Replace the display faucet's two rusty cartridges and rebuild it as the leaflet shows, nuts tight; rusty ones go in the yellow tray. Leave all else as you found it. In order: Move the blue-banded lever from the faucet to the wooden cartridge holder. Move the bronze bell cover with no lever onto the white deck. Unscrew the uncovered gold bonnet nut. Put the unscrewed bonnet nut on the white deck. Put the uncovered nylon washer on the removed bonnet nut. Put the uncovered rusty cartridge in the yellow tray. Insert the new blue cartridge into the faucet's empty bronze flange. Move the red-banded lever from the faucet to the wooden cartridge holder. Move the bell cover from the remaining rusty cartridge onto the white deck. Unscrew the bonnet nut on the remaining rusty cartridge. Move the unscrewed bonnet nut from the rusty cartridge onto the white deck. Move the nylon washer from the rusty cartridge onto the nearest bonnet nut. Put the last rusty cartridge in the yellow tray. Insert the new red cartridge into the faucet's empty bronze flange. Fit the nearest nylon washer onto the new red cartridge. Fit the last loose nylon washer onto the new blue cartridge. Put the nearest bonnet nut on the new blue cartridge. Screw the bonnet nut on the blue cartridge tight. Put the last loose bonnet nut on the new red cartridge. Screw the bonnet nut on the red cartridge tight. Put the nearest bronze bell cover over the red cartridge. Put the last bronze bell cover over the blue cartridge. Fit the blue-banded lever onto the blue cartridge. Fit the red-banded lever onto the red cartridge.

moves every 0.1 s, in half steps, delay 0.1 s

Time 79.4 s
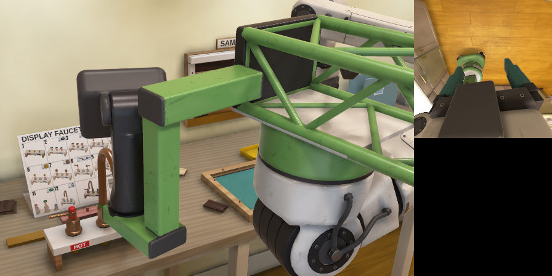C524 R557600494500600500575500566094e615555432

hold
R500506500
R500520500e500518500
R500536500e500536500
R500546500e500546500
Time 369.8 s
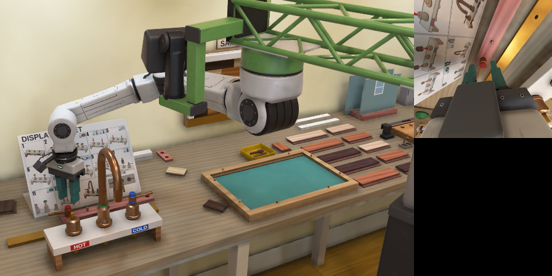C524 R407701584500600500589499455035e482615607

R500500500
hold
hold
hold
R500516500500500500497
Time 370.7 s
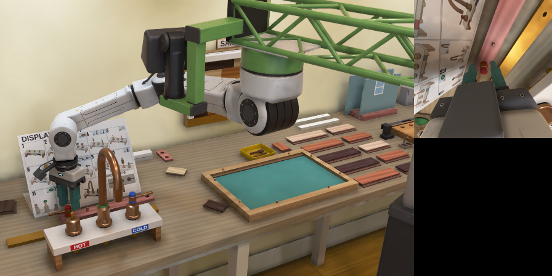C524 R407708584500600500588500453034e481619606

R500508500
hold
R500500500499500502468
hold
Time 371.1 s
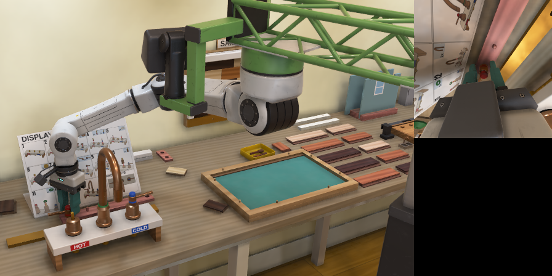C524 R407711584500600500588500453032e480621605

hold
hold
hold
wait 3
R500494500
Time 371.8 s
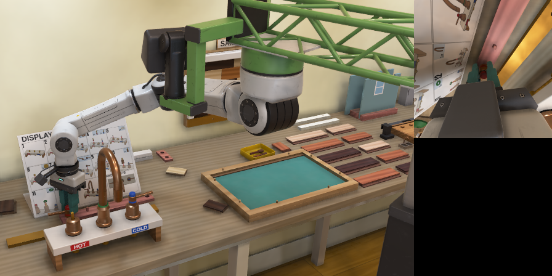C524 R407711584499600500588501453020e481621605

R500486500
R500478500
R501468498
R501446498
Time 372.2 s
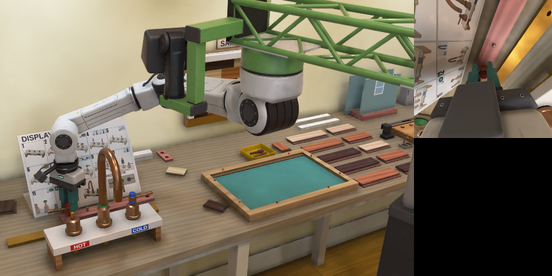C524 R407709584499600500588501453020e481620606

R501422498
R504406491
R509402480499500497500
R514410460
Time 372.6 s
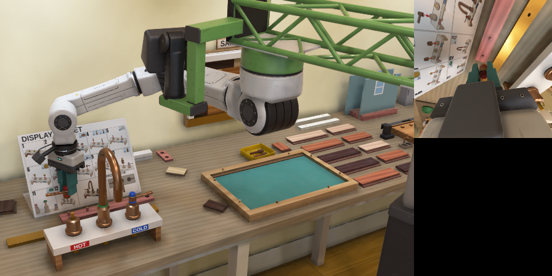C524 R407694583499600500588501453020e483611608

R520424441
R526442424
R531460413
R534480406
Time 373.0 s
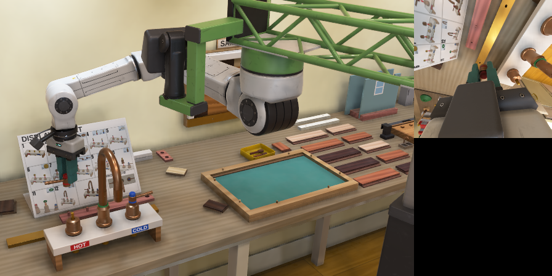C524 R412677569500600500588500453020e483600608

R535492404
R535498404
R534500408
R525508430
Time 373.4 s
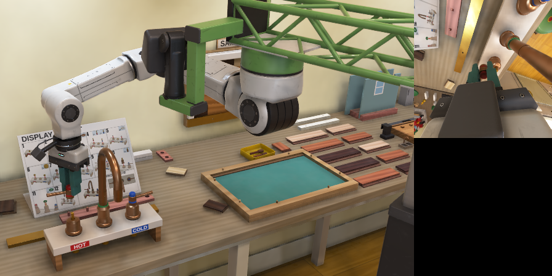C524 R419675552500600500588500453020e479596604

R516516455
R508518477
R502514492
R500510500499498502500
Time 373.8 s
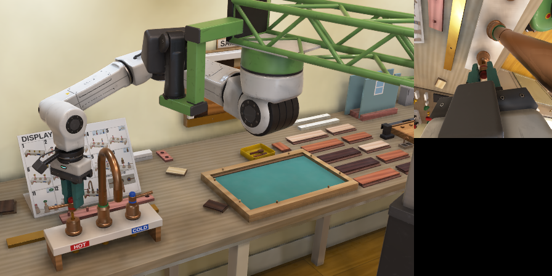C524 R423678541500600500588500453020e475597601

R500508500
R500508500
R500506500
R500504500
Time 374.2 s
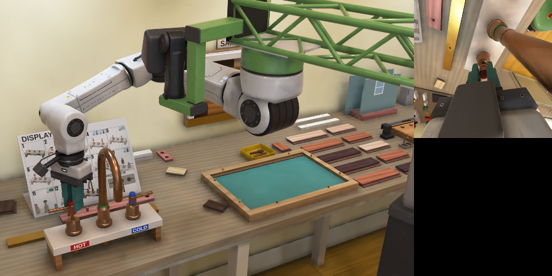C524 R422680541499600500588500453020e475599601

hold
hold
hold
R502510501
R502520501
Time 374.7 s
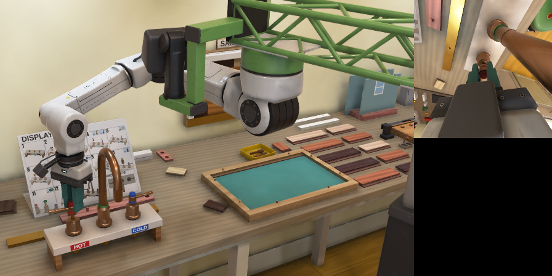C524 R422681541500600500588500453020e475599601

R502522501
R500516500
R500510500
hold
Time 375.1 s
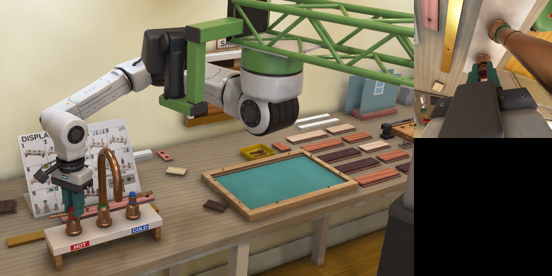C524 R422685541500600500588500453020e474601601

R502504501
hold
hold
R502502501501500498510
R502500501
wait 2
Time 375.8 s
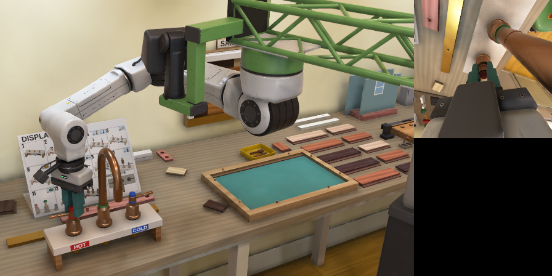C524 R422685541500600500588500453020e474601600

hold
hold
hold
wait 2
R500490500
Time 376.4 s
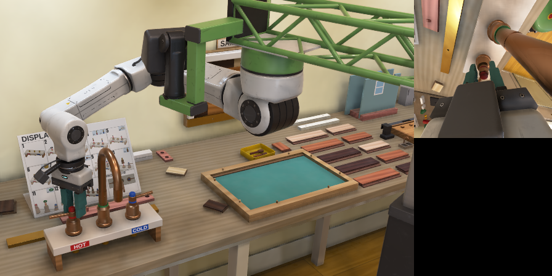C524 R423685541500600500588500453030e474601600

R500480500
R500466500
R498458499500500500540
R495448497500500500540
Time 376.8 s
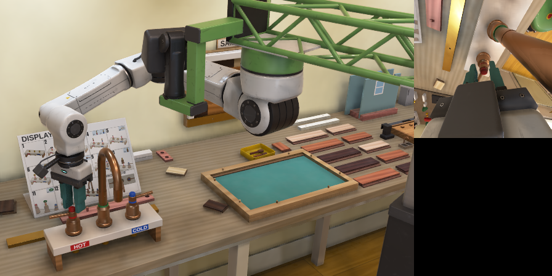C524 R422680541500600500588500453030e474599601

R492440494500500500540
R490434493500500500540
R488434492500500500540
R490446493500500500540
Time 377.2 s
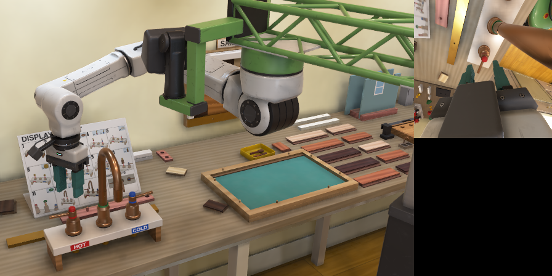C524 R421669540500600500588500453044e475592600

R494460495500500500540
R496480498
hold
hold
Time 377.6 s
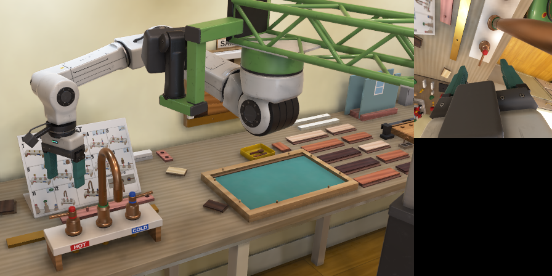C524 R419660539500600500588500453082e475588599

hold
hold
hold
hold
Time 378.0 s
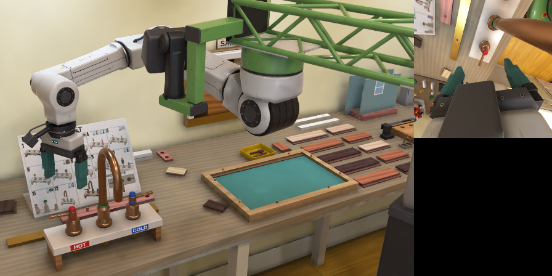C524 R419660539500600500588500453093e475588599

hold
hold
hold
hold
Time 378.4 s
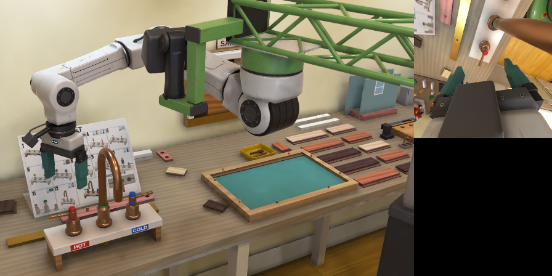C524 R419660539500600500588500453093e475588599

hold
hold
hold
hold
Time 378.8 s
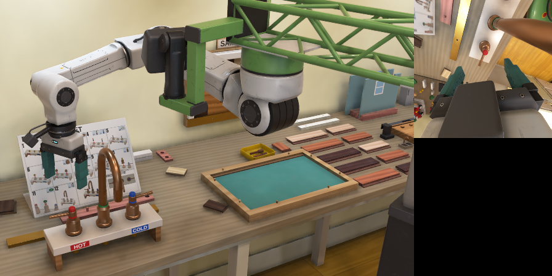C524 R419660539500600500588500453093e475588599

done
